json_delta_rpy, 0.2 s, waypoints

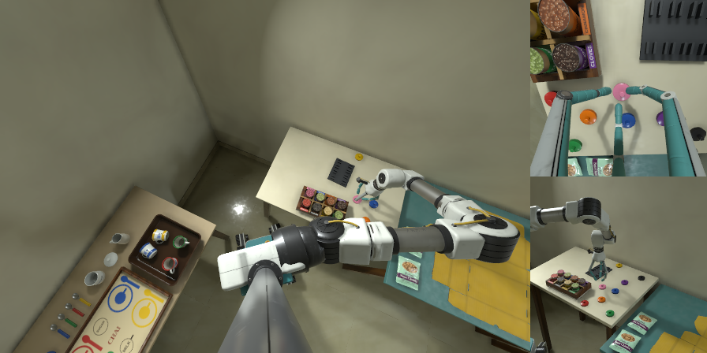R 183 -600 72, 0 1 -100, 32 -95 -1, 33, tips 0 -23 199, 20 11 200, -19 11 200. Base. Camera 30 -27 1142, 35 -8 -93, -25 -97 -1

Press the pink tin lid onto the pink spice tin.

{"arm": {"position": {"x": -2.2, "y": -17.1, "z": -22.2}, "rotation": {"roll": -0.6, "pitch": -0.1, "yaw": -2.4}, "thumb": {"thumb_x": 0.0, "thumb_y": 0.0, "thumb_z": 0.5}, "index": {"index_x": 0.3, "index_y": 0.2, "index_z": 0.1}, "middle": {"middle_x": 0.0, "middle_y": 0.6, "middle_z": 0.1}}, "base": {"forward": 0.0, "left": 0.1, "turn_left": 0.0}}
